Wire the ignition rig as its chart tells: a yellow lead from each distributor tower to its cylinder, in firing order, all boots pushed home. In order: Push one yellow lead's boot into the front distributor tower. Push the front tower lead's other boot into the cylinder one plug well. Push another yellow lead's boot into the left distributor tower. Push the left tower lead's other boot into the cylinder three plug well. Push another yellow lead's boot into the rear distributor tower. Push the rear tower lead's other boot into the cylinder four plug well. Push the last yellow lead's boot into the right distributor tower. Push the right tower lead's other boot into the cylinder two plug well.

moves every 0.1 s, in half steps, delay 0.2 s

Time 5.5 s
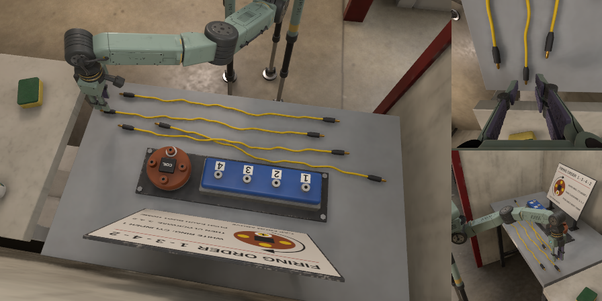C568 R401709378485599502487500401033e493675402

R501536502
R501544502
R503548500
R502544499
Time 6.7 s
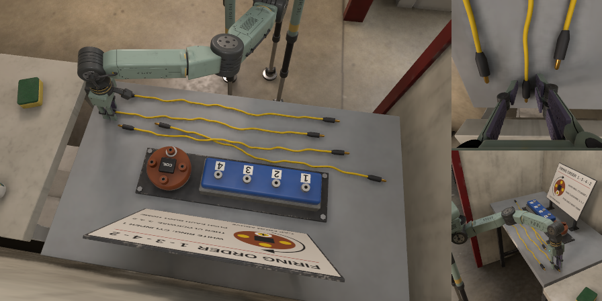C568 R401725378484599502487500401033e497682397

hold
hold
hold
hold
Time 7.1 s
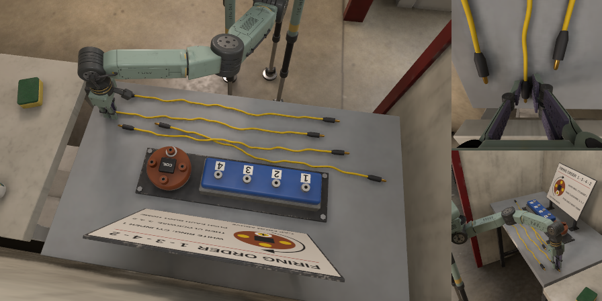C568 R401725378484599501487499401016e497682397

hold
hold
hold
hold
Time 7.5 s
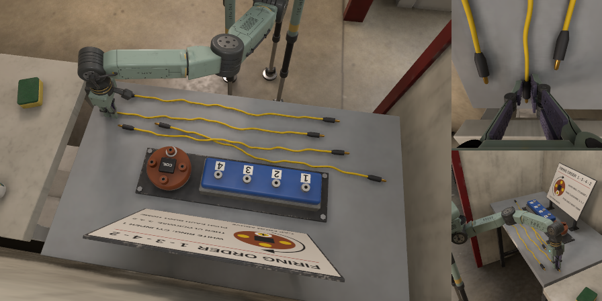C568 R401725378484599502487499401015e497682397

R500492503
R500480503
R502458499500502500500
R507442495497504500500
R522438487491510501500
R542438476483518504500
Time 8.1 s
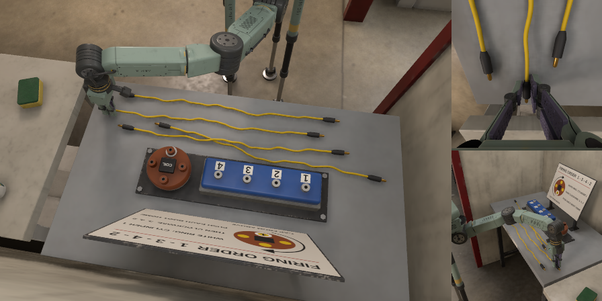C568 R401719378484599502486500401015e496679399

R566444461475528506500
R584456453467536506500e606476470
R599464446463542506500e623502463
R607466440460546506500e634512467
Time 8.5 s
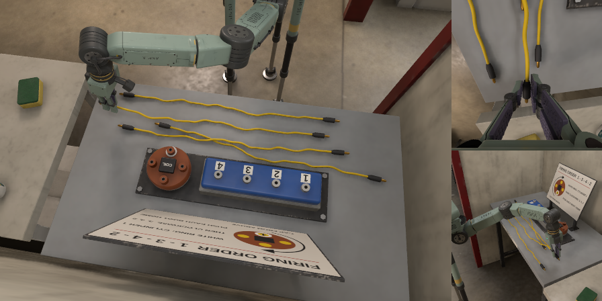C568 R412706372481598489470484406015e513672395

R602468440458548503500e629508483
R595468443456548499500
R587468446452546494500
R575466450449544490500
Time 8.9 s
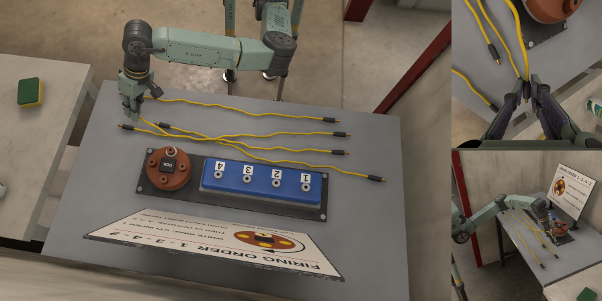C568 R435699360470590468442456431015e541673391

R564466455446542486500
R556468458444542483500
R551472462443538481500
R545474466443536481500
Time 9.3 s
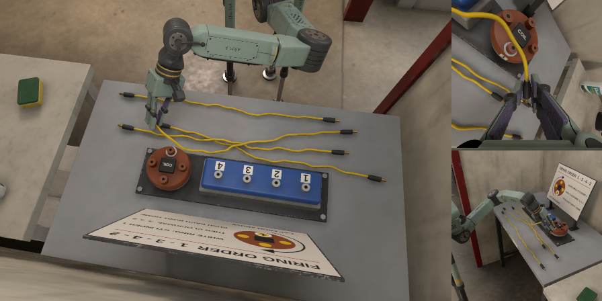C568 R452691348462574444420444481015e561673395

R533478474442530480500e556512517
R523486481442524477500e542532505
R514492488442520477500e531530503
R507496493441516478500
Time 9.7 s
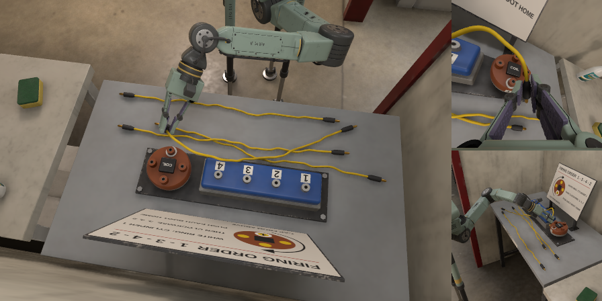C568 R459686343457555428412456519015e573677398

R504498495443514479500
R501502494449512480500
R498508490461510486500
R494514487471508491500
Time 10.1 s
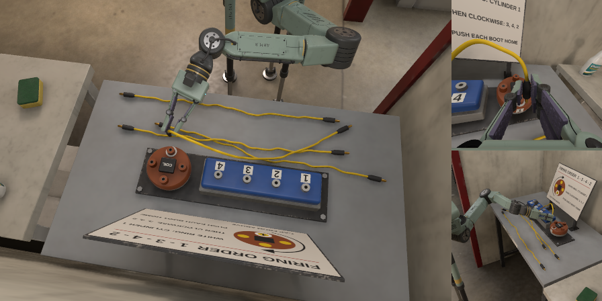C568 R461686341455529415411485542015e578679400

R494518485484504494500
R491518484
R494514487499500498500
R496510491
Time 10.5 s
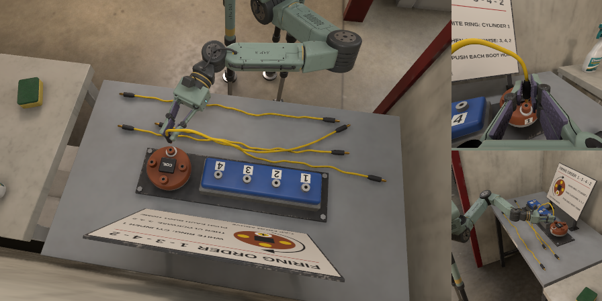C568 R460689338453517413412499548015e578683399

hold
R499504498
hold
hold
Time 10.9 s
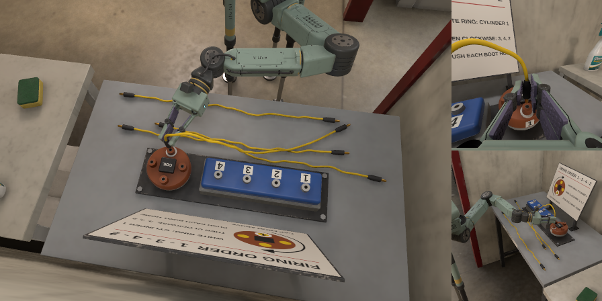C568 R459691336453517413412500548015e578684398

hold
hold
hold
hold
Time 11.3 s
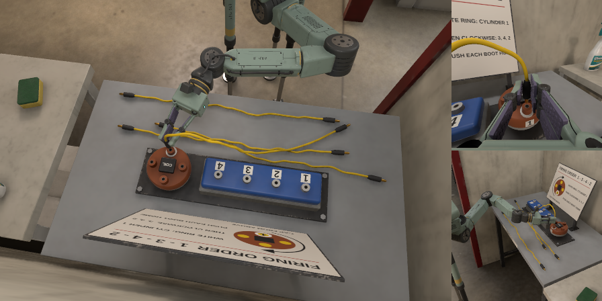C568 R459691337453517413412500548015e578684398

R498506501e498494501
R498510501499500498500e498494501
R498512501e499502498
R500510500
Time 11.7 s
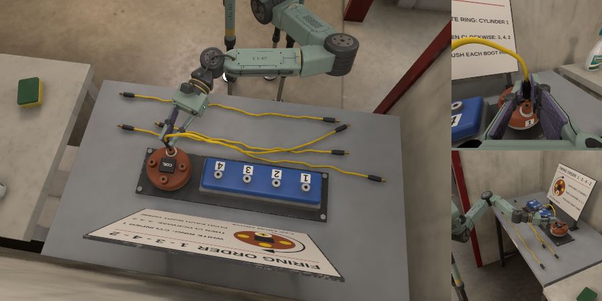C568 R459692337453516413412500548015e578684398

R500512500
R500512500
R500512500
R500512500
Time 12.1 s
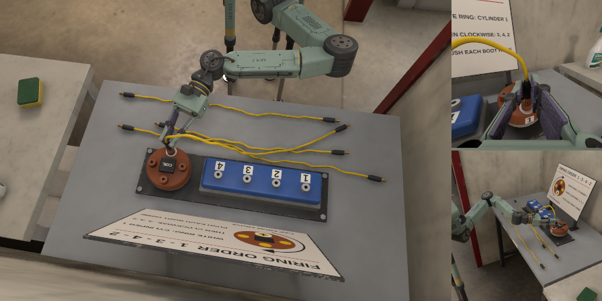C568 R459694337453516413412500548015e578685397

R500514500
R500516500
R500518500
R500516500
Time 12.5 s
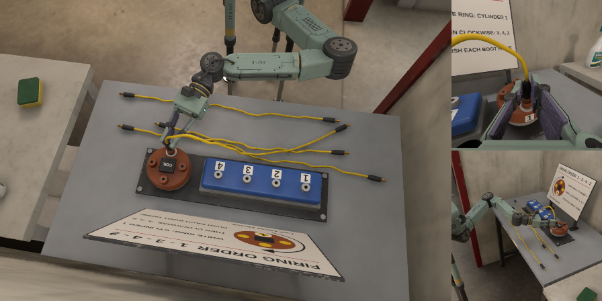C568 R459696337453516413412501548015e578687397

R499520498
R499522498
R499526498
R500530497
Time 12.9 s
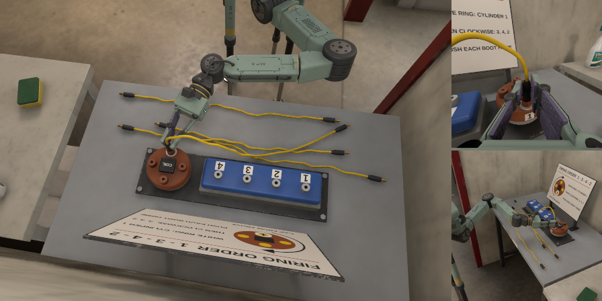C568 R459697337453514413412501548015e578689396

R499526498
R499526498
hold
hold
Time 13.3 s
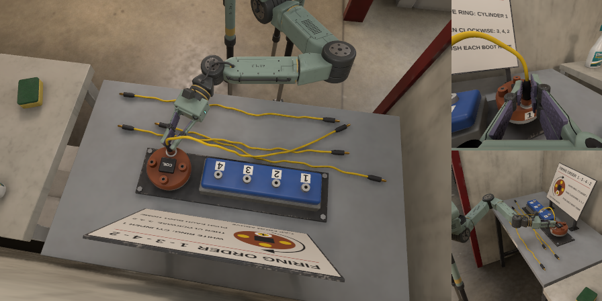C568 R459698337453513413412500548015e578691396

R500518500
R500510500e501482504
R500502500
R500496500505500497500
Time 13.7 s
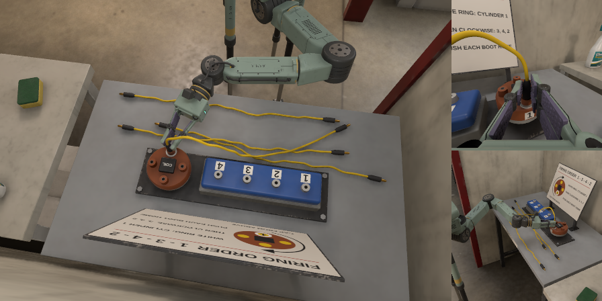C568 R459698337453514413412500548015e578689396

R500494500
hold
hold
R501498502498500501518
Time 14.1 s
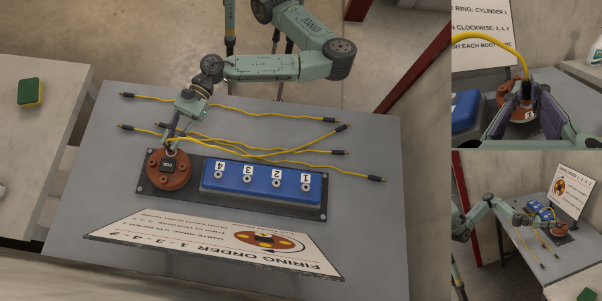C568 R458698336453517413412500548015e578687397

R501500502
hold
hold
hold
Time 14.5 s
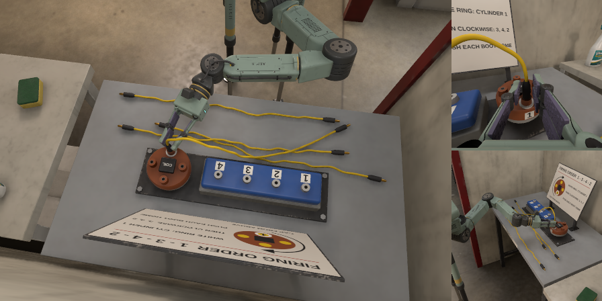C568 R459698337453516413412500548030e578688397

hold
R503498505
R509494513502500499500
R518490526502500496500
R531490537504502495500
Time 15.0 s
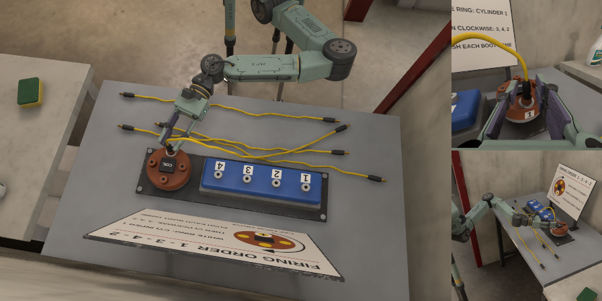C568 R460698338453517413412500548033e579687397

R550496548509502489500e548458544
R567504553513504481500
R584514561519504472500e573468569
R596524560524506464500e576480576
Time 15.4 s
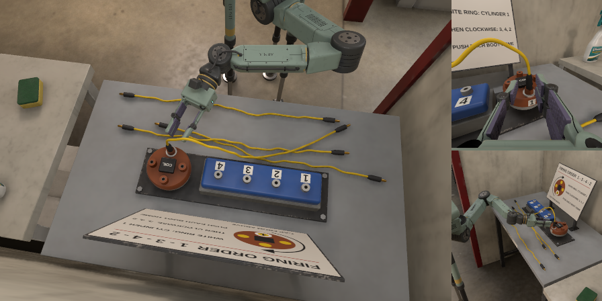C568 R468697346453524415413504549033e589680407

R603530560527508462500e576486584
R605530559527508462500e568502577
R607528552528506463500e559506574
R610524538530508462500e550500575
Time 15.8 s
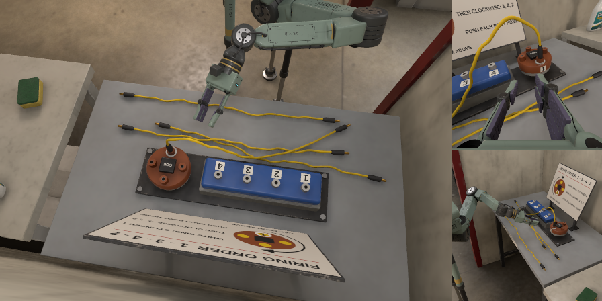C568 R489701360459549423418516555033e605678424

R618520522531508464500e542502571
R618514508532510465500e532504556
R623512494533510467500e521504541
R628508488533510467500e513502530
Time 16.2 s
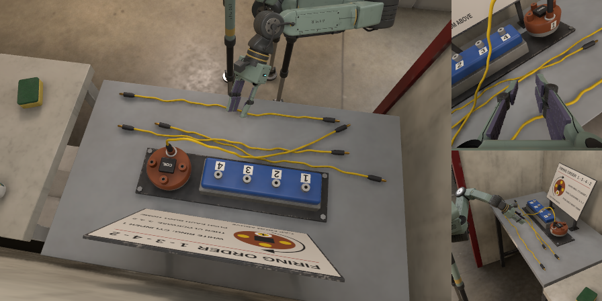C568 R513706367470573438427524564033e614679439

R625508486534510469500
R626508485534510469500
R628506484534512469500
R627506482535514470500
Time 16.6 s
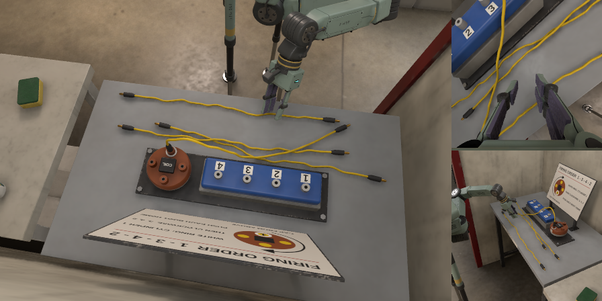C568 R539708366485591461438522575033e616679444

R625508480537514472500e484474487
R624510482535516473500e480470482
R612508482532516475500e480476478
R597506486529512479500
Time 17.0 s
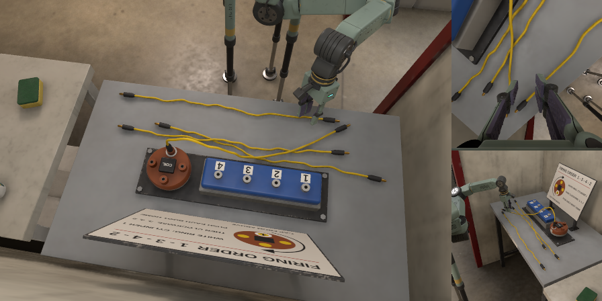C568 R566710362501599487451512586033e614675442

R568504489521508485500
R543502492512506489500
R524504496
R508506497
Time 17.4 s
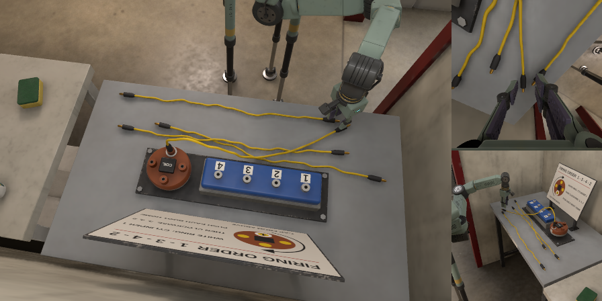C568 R584711360512599505459500591033e610672437

hold
R500502500
hold
hold
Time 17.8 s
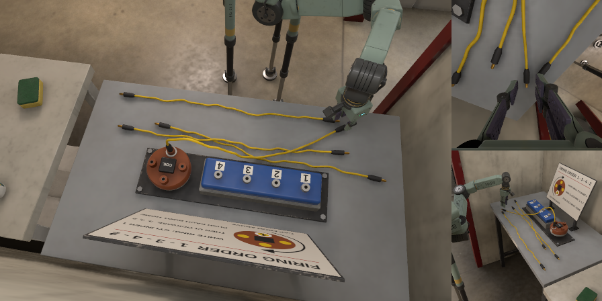C568 R586711360514599506460500592033e611673437

hold
R500512497
R502524496
R503538493
R504544492
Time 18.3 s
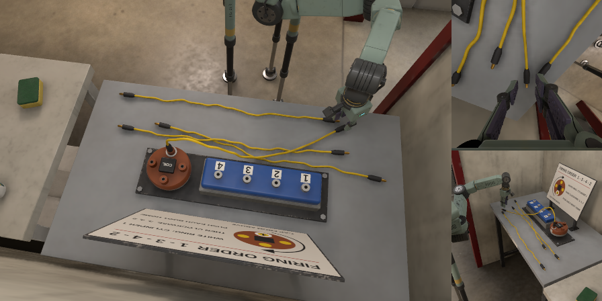C568 R586713359514599506460500592033e611674437

R504542495
R503536498
R502524499
R500516500
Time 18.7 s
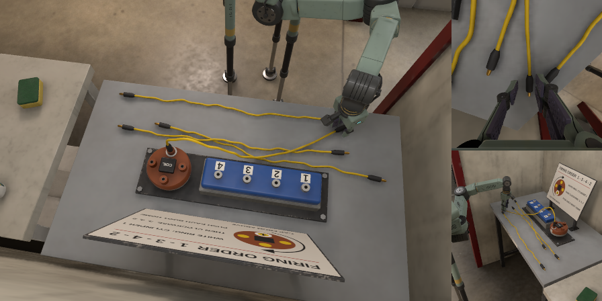C568 R587722358514599506460500592033e613678437

hold
R500502500
R500502500502500499467
hold
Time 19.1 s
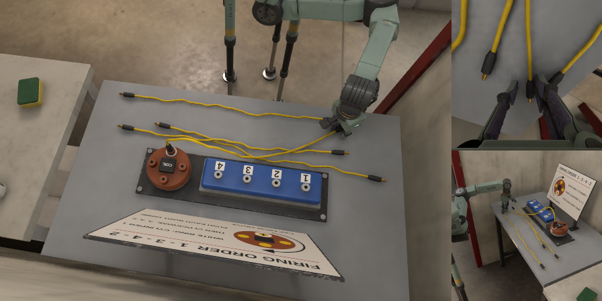C568 R587725358514599506460500592033e613679437

hold
hold
hold
hold
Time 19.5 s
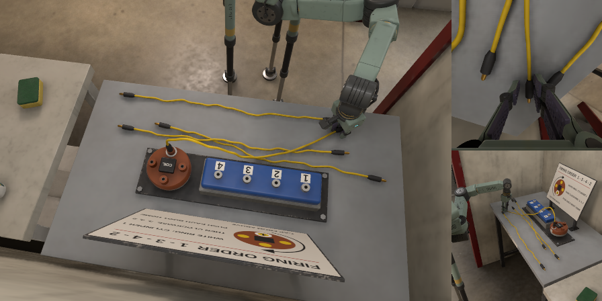C568 R587725358515599507460500592018e613679436

hold
hold
hold
hold
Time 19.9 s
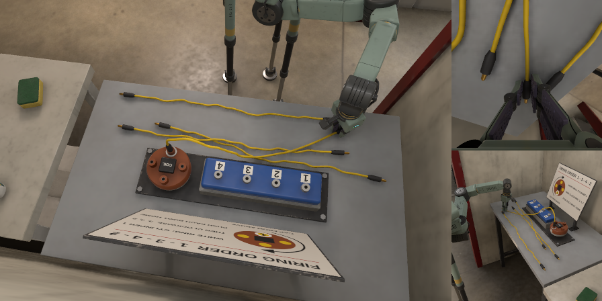C568 R587725358515599506460500592015e613679436

R500490500
R500478500
R499460498498498501500
R497444495
R489436488493494505500
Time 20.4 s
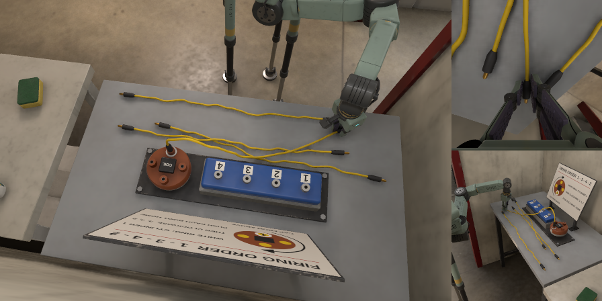C568 R587720358514599506459500591015e612677437

R478432476488488511500
R465438461480480517500
R453444447473474521500
R444450437467468523500
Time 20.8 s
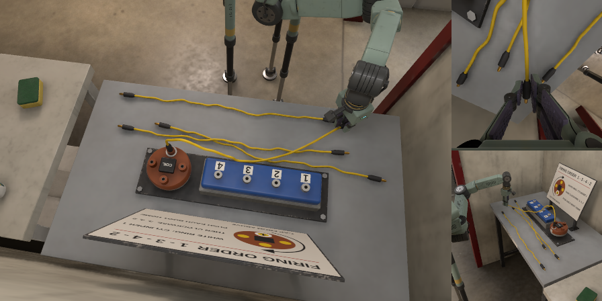C568 R582706353507600498451505587015e609672435

R439450430463466528500
R442454431462466529500
R445458436462466529500
R451464444462466529500
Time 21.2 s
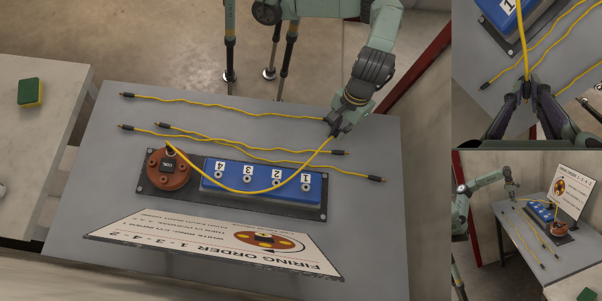C568 R572696340493597476432513572015e607671432

R457472449462468529500
R468482461461470528500
R477490470461470528500
R479494473460472530500
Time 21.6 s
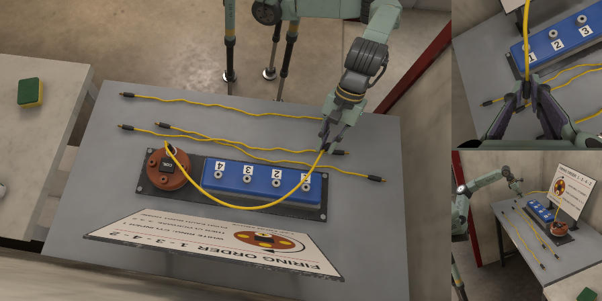C568 R562689328484584449414514549015e610674435

R480496475460472530500
R483496475462472529500
R482494478462474529500e519534516
R483496480462482526500
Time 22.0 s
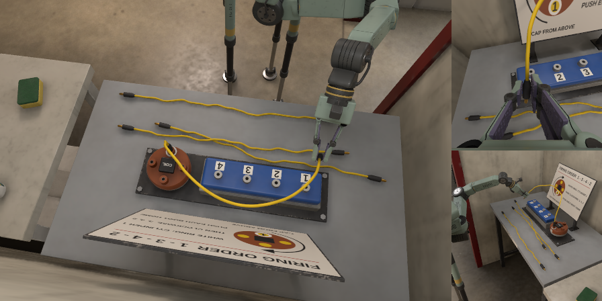C568 R557688321484559421403504523015e615680441

R486496480464490522500
R493494483467504516500
R496496483468518510500
R499498484472528505500
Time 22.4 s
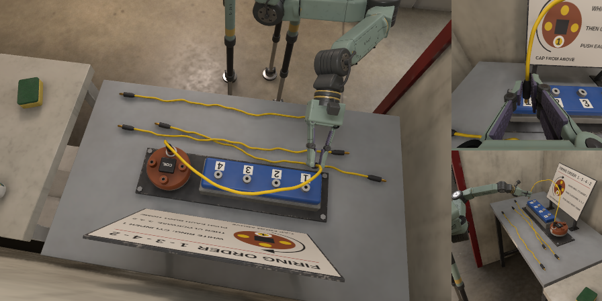C568 R554686317484536408401493515015e619691442

R499502484477530502500
R499506484481526501500
R497512482486518500500e502510503
R495516482493510500500e498504494
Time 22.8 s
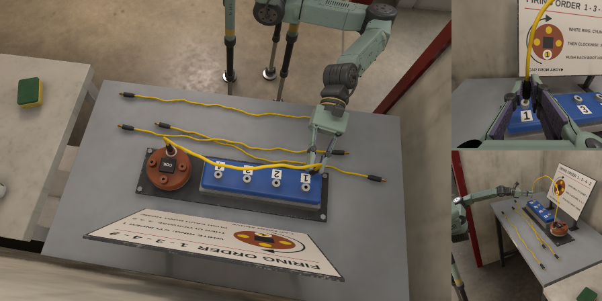C568 R554686314465517408406495535015e621702444

R493518483497504500500
R495516486
R497512492
R498506497
